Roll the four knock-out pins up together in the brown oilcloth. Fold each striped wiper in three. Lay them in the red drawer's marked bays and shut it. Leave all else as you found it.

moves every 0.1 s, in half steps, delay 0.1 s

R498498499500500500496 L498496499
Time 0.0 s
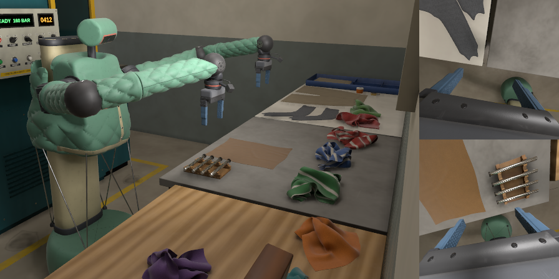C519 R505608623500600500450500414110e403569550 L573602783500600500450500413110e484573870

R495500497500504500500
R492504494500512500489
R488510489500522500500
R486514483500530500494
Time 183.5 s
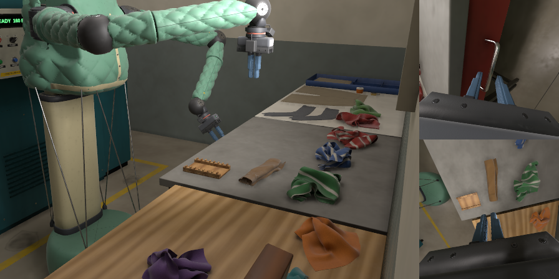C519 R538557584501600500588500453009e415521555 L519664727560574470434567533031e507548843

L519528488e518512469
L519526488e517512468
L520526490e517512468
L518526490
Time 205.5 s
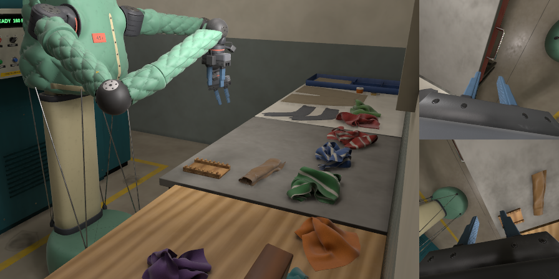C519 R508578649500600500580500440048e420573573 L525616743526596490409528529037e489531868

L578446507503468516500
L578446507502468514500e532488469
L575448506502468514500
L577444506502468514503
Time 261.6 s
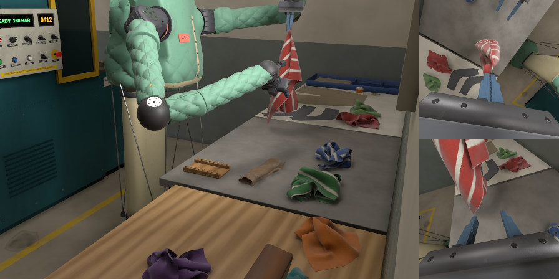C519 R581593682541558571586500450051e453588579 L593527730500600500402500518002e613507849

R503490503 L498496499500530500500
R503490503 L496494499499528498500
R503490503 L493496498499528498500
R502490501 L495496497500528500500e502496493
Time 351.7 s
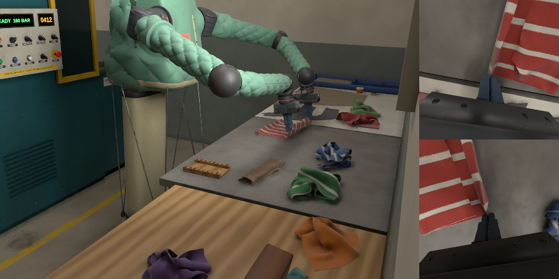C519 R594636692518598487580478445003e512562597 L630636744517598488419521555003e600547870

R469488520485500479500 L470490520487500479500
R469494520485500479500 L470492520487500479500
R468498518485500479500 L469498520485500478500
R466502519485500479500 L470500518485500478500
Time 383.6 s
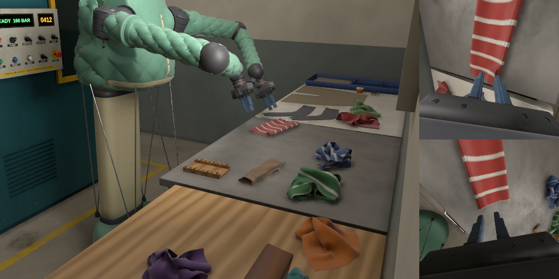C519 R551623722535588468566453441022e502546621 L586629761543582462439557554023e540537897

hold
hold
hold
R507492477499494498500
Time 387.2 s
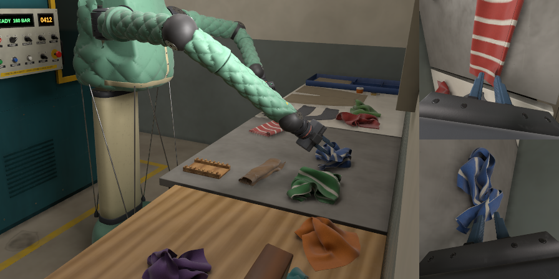C519 R619631611578558525555418518022e475522588 L586629761543582462439557554023e539537898

hold
hold
hold
hold
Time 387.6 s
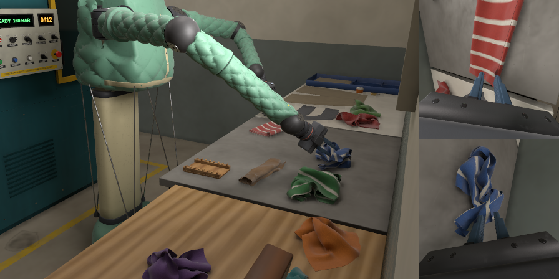C519 R620631611578558525555418518022e475522588 L586629761543582462439557554023e539537898

hold
hold
R494498500
hold
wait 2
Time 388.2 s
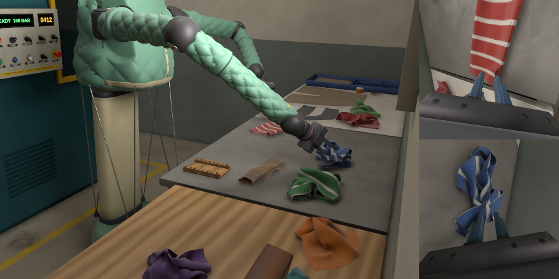C519 R620632611578558525555418518022e475522588 L586629761543582462439557554023e539537898

R505500503500498500500
R514502504500496500500
R518500505500494500500
R516500505e543504539
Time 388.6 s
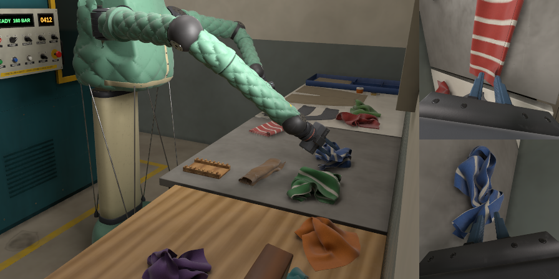C519 R622632612577558527555418519022e480521592 L586629761543582462439557554023e539537898

R518498503500496500500e538512536 Le506510494
R513502502502496499500e536514537
R508496500e533510532
Re524512522
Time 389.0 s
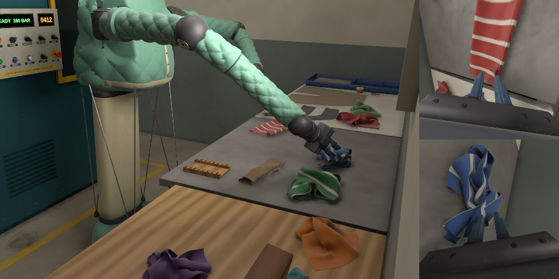C519 R626632612577557529554418520022e483521595 L586629761543582462439557554023e539537898

R496498501
hold
hold
hold
R499500504
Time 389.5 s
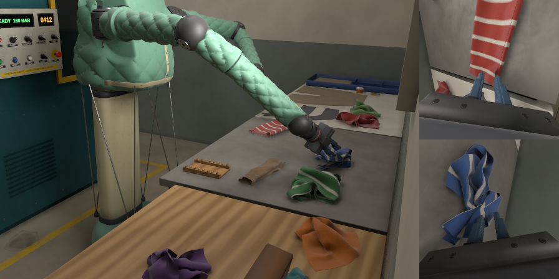C519 R626633613577557529554418520022e483521595 L586629761543582462439557554023e539537898

R502502508e519518521
R505504509e521526521
R506504506e524528522
R506508506e522526525
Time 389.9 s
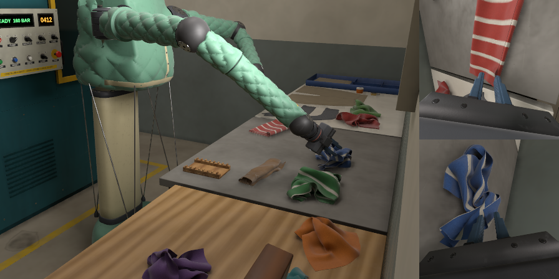C519 R628634614577557529554418520022e484524596 L586629761543582462439557554023e539538898

R507502504e522522525
R506506505e522526525
R507506502e520526525
R502502501
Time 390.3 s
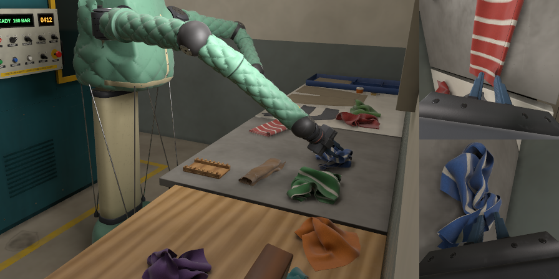C519 R630635615577557529554418520022e485527597 L586629761543582462439557554023e539537898

hold
hold
hold
hold
hold
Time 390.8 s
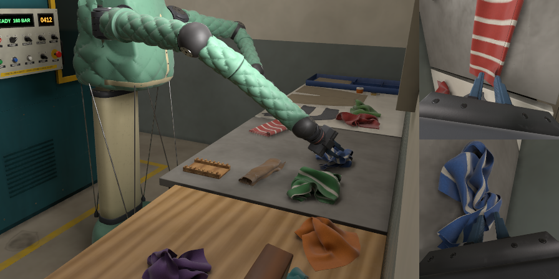C519 R630635615577557529554418520022e485527597 L586629761543582462439557554023e539537898

R493494496
R488490493
R484488488
R486490490500500500503
R490492486
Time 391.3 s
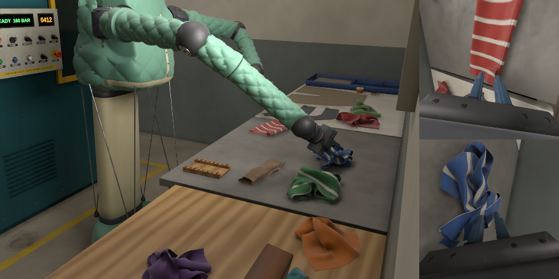C519 R629634614577557529554418520022e484526596 L586629761543582462439557554023e539537898

R495494485500498500504
R499496482
R499496484
hold
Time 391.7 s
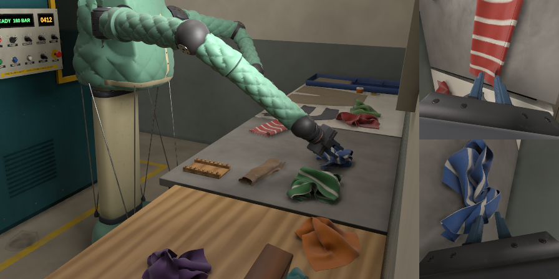C519 R628634611576557530554418520026e484525596 L586629761543582462439557554023e539537898

R496496495
hold
hold
R501502504
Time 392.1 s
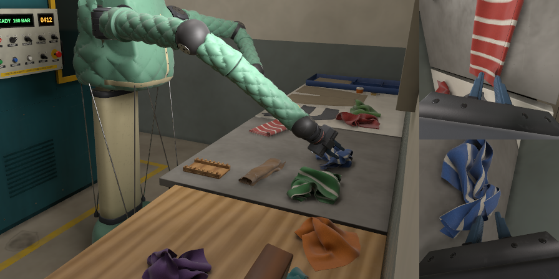C519 R628633609576557530554418520026e484525596 L586629761543582462439557554023e539537898

R506506506
R509506508e525530526
R510506505e520534523
R507506504
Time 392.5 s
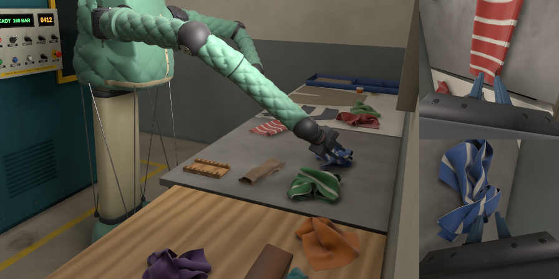C519 R630635611576558530554418520026e485528597 L586629761543582462439557554023e539537898

R507506504
R507504504
R507506504
R503502503
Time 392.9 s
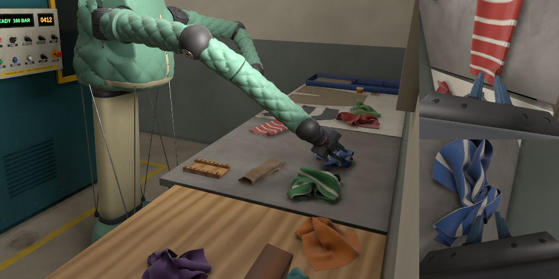C519 R633637611576558530554418520026e487530600 L586629761543582462439557554023e539537898

hold
hold
hold
hold
R498498499500502500489
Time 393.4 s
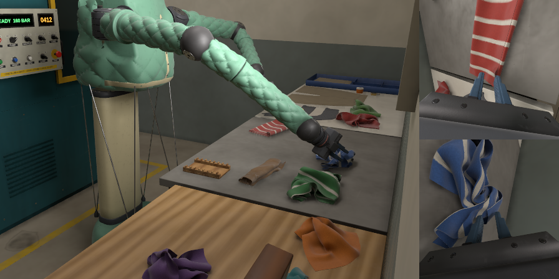C519 R633637612576557530554418520026e487530600 L586629761543582462439557554023e539537898

hold
R496498501
hold
hold
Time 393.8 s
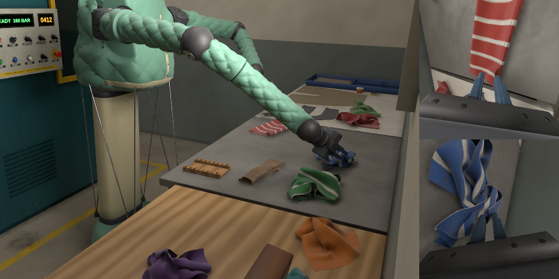C519 R633637612576558529554418520015e487530600 L586629761543582462439557554023e539537898

hold
R496496499500500500493
hold
hold
hold
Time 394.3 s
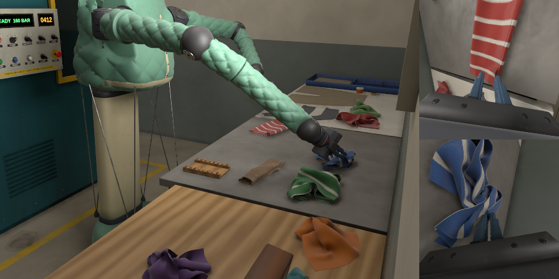C519 R633637612576558529554418520007e487530600 L586629761543582462439557554023e539537898

R498498499499500498493
hold
R496498499
hold
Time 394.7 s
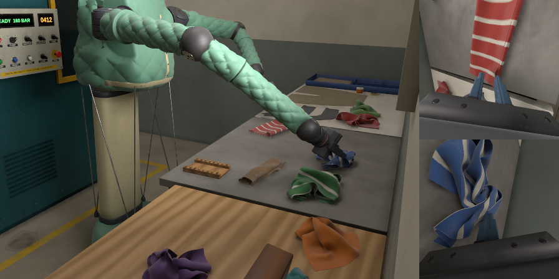C519 R633637612577557529554418520000e487531599 L586629761543582462439557554023e539537898

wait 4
R496496501500500500516
R496492501500500500532
R498490501
R498490501500500500540
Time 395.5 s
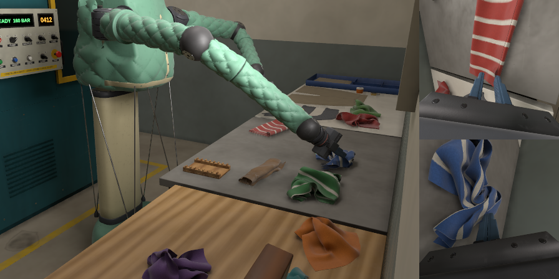C519 R633636612577557529554418520021e487530599 L586629761543582462439557554023e539537898

R498490501500500500527
R498490501
hold
R496496499
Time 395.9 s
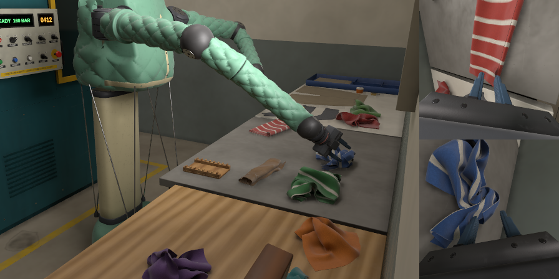C519 R634635612577557529554418520048e487529600 L586629761543582462439557554023e539537898

hold
R496496499
hold
hold
hold
R496496499
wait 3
R501500502
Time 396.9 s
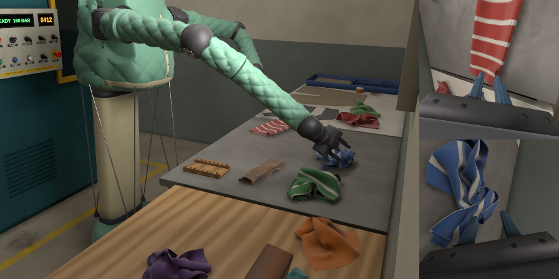C519 R634635612577557529554418520048e487528599 L586629761543582462439557554023e539537898

R506504505
R509508508
R508508506e524532530
R508506506e521532529
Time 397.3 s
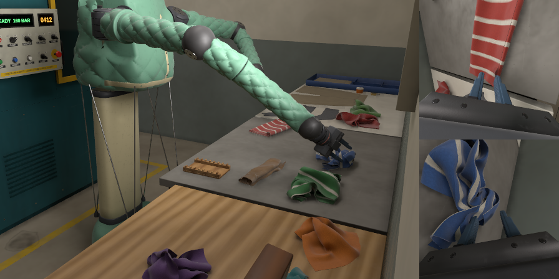C519 R636636614577558529554418520048e489530601 L586629761543582462439557554023e539537898

R507504504e519532528
hold
R498500501
hold
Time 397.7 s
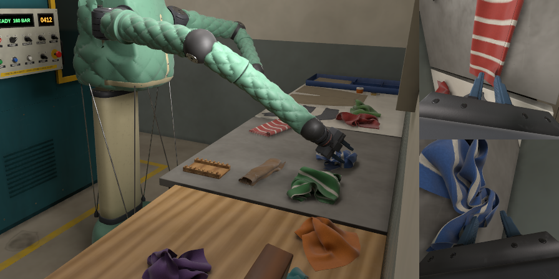C519 R637637614577558529554418520048e490533603 L586629761543582462439557554023e539537898

hold
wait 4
R491488499499502502500
R486478496498504507500
R480464496499506509500
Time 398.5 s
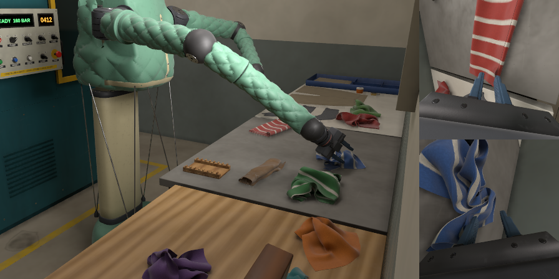C519 R637636614576559528555419520048e490529602 L586629761543582462439557554023e539537898

R474460498497508511497
R472458498496510514500
R474460504496510514500
R476474510496510516500e531450539
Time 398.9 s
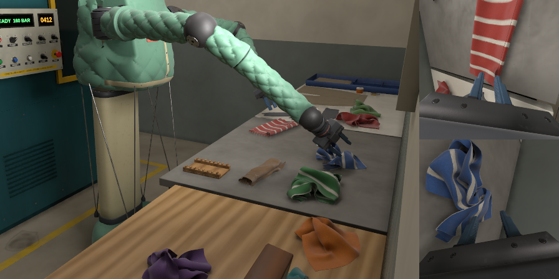C519 R633629614573565522563424518045e491512604 L586629761543582462439557554023e539537898

R483488512496510514500e525474534
R486496515498508513500e526492532
R488492514500508513500e521492529
R486494515500510513500e520498525
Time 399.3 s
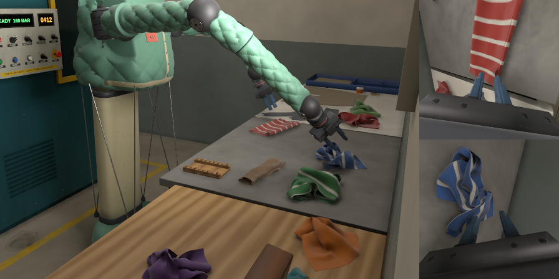C519 R630626617567572516570431515045e493505607 L586629761543582462439557554023e539537898

R487492519498510513500e518498524
R488494521498510513500e517504522
R488494521500510513500e516510518
R488496522500510515500e517512520
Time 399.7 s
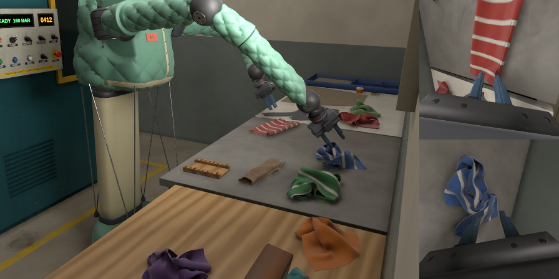C519 R627626620561578511577438511045e495500611 L586629761543582462439557554023e539537898

R484494530498514520500e521506527
R479494542497518524500e529500539
R475492547496522528500e531498545
R475490547496520528500e530504543
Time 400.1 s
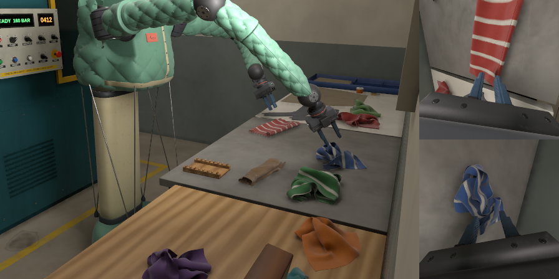C519 R624626627550586504586450503045e499495618 L586629761543582462439557554023e539537898

R480494536496516522500e522514531
R484496522498510513500e515522516
R490496509500506506500
hold
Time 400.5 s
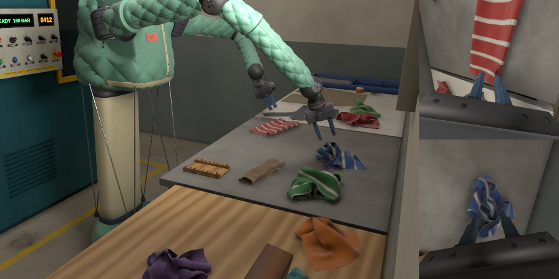C519 R621625634539592498592461496045e501493622 L586629762543582462439557554023e539537898

hold
hold
hold
hold
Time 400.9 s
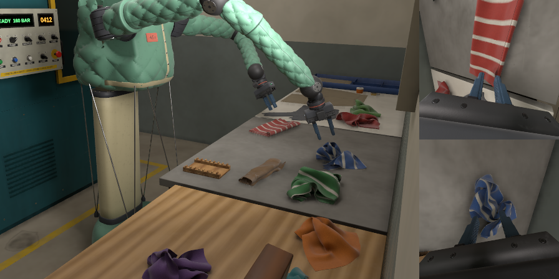C519 R621625634537593498593462494045e501493622 L586629761543582462439557554023e539537898

R498496501
hold
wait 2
R502502499500502500497
R508508498500506500500e510550499
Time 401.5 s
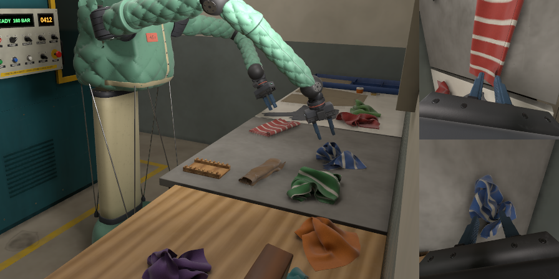C519 R621625634537593498593462494045e502493623 L586629761543582462439557554023e539537898

R511516496500508500500e511564496
R514522491500510500495e511572496
R517524493500510500500e510574499
R515524493499510498500e510574499
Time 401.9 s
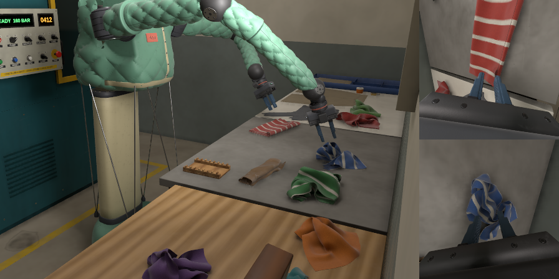C519 R624628633537593496592463490037e502500622 L586629761543582462439557554023e539537898

R513522496499510498500e512570505
R511520495e512568507
R508518498500504500500e507566504
R506516498e507566502
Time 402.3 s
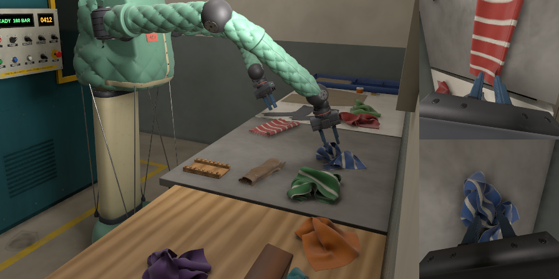C519 R628634632536593493591463484037e503511620 L586629761543582462439557554023e539537898

R504516499e506560505
R503516497e506560505
R504516499e509560510
R506514498e505556511
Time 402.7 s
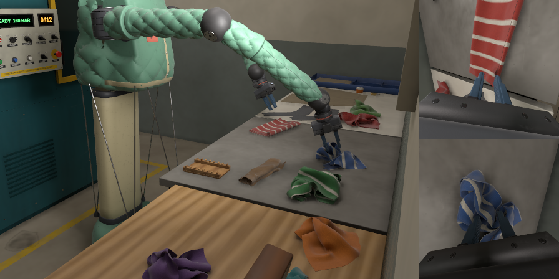C519 R629639632536593493591463483037e503518619 L586629761543582462439557554023e539537898

R504512501e505558509
R500508500e507552508
Re507538510
hold
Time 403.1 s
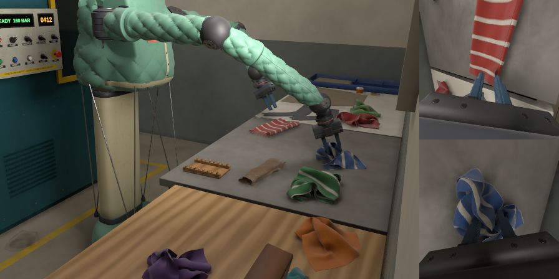C519 R631641632536593493591463483037e502523619 L586629761543582462439557554023e539537898

hold
hold
R498496501499500498490
hold
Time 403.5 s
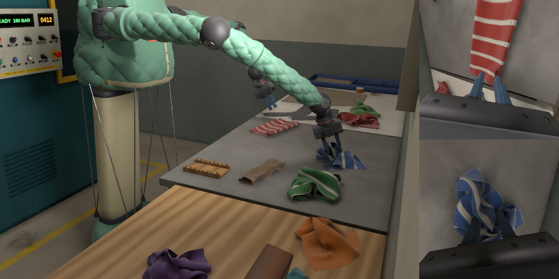C519 R631641632536593493591463483037e502523619 L586629761543582462439557554023e539537898

hold
hold
R496496499500500500490
hold
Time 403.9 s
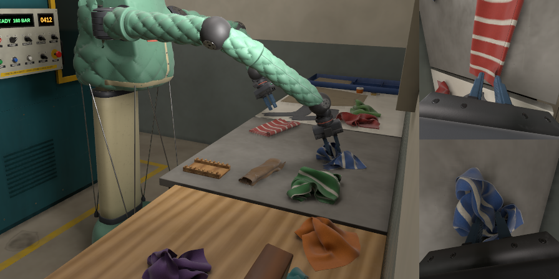C519 R631641632537593493591463483017e503523619 L586629761543582462439557554023e539537898

hold
R498496501
R498496501500500500491
hold
hold
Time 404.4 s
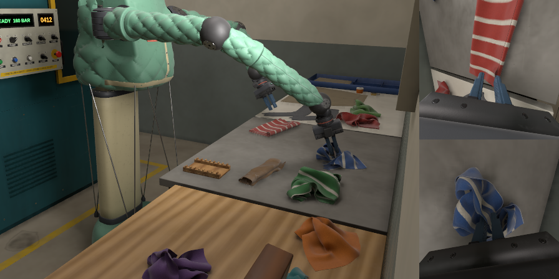C519 R631641632537593493591463483010e503523619 L586629761543582462439557554023e539537898

R496496501500500500495
R496494499500500500495
hold
hold
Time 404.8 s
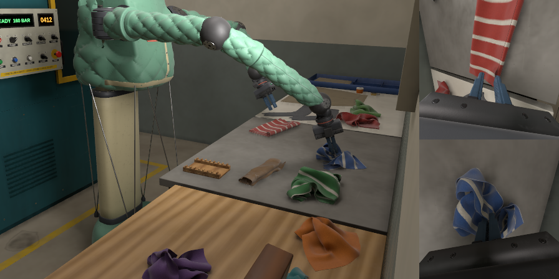C519 R631641632536593493591463483003e502523619 L586629761543582462439557554023e539537898

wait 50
R492486502e501524502
R489474505499500498500e496514495
R485460505e491508486
R483452507499500498500e483504480
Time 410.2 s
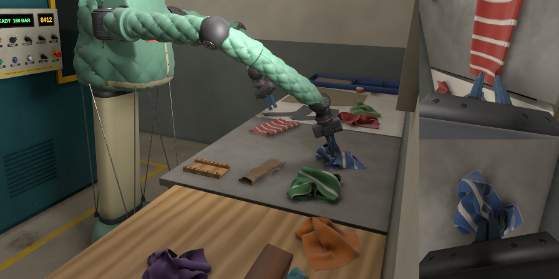C519 R630639632537593493591462483003e500521615 L586629761543582462439557554023e539537898

R481450506499500496500e484506476
R481448506
R480448508501500498500
R476450511501500498500
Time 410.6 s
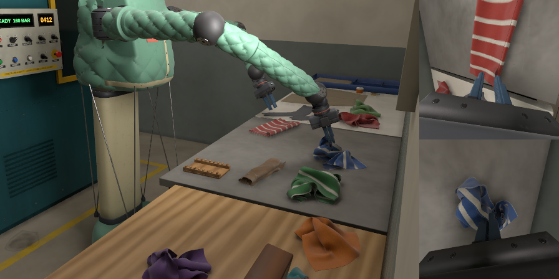C519 R627630633539592492590461483003e497517610 L586628761543582462439557554023e539537898

R471444515
R464436518499500498500
R457432517499500498500
R452432521
